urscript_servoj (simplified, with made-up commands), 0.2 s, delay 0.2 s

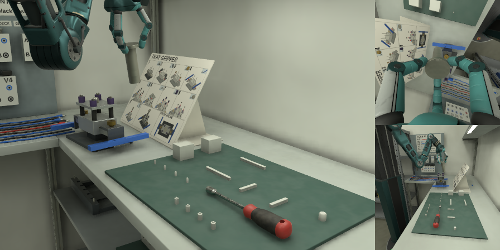R joints -57 22 130 -37 -112 -147, 350 296 316, 13 14 -98, -99 1 -13, 48, tips 0 -32 152, 28 16 152, -27 16 152. Torso joints 844. Base. Camera 197 -730 361, 29 92 -26, 95 -30 0
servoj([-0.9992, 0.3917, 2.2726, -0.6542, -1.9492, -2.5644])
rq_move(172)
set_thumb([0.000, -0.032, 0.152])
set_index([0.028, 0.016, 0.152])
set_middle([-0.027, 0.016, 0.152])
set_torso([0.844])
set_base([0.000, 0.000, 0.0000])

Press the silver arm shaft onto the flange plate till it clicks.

servoj([-1.1766, 0.4683, 2.0763, -0.6464, -1.9226, -2.5027])
rq_move(198)
set_thumb([0.000, -0.017, 0.147])
set_index([0.008, 0.005, 0.144])
set_middle([-0.008, 0.004, 0.144])
set_base([0.000, 0.000, 0.0002])
